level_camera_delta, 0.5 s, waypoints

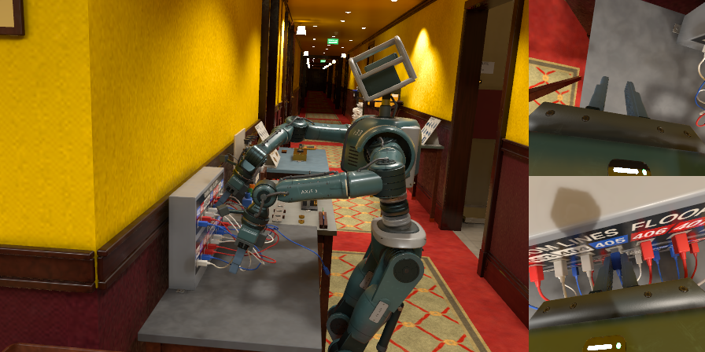R -136 436 1615, -57 82 5, 9 0 100, 15. L -57 485 1195, -34 94 3, 9 0 100, 29. Base. Camera 645, 1 20 98, 100 -4 0

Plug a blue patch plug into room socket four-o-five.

R480500502500500501485 L499501500500500500500 B500500500
